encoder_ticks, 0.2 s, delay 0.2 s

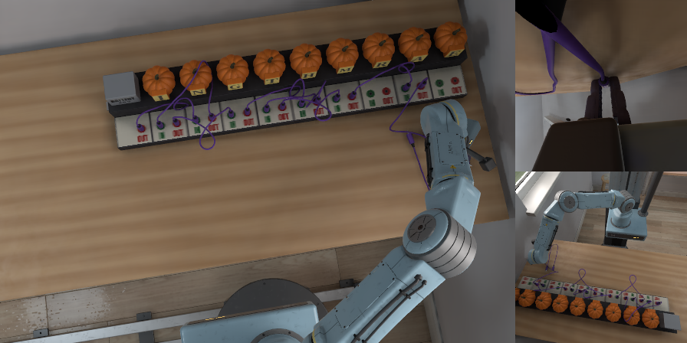R joints 56 67 28 68 134 -86 152, 455 -531 15, -42 -47 -78, 74 -67 0, 12. Torso joints 530. Base. Camera 334 7 1200, 15 -3 -99, -17 -99 0
2689,2805,2366,2819,3567,1075,3779,12,530,0,0,2048

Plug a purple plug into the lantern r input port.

2690,2798,2366,2823,3573,1074,3775,0,530,0,0,2048
